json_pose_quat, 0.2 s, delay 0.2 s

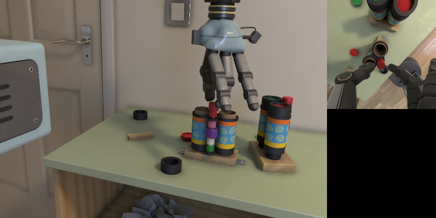R 685 -116 956, 0 -1 -100, -76 -64 1, 35, tips 0 -30 176, 30 125 157, 0 28 178, -30 124 157. Camera -14 -318 1144, 86 42 -30, 44 -90 3
{"arm": {"position": [0.685, -0.116, 0.956], "rotation": [0.003, 0.907, -0.422, 0.000], "gripper": 0.035, "thumb": [0.000, -0.030, 0.176], "index": [0.030, 0.125, 0.157], "middle": [0.000, 0.028, 0.178], "ring": [-0.030, 0.124, 0.157]}}

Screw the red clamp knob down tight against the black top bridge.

{"arm": {"position": [0.684, -0.115, 0.972], "rotation": [0.000, 1.000, -0.012, -0.005], "thumb": [0.000, -0.031, 0.176], "index": [0.030, 0.124, 0.158], "middle": [0.000, 0.029, 0.178]}}
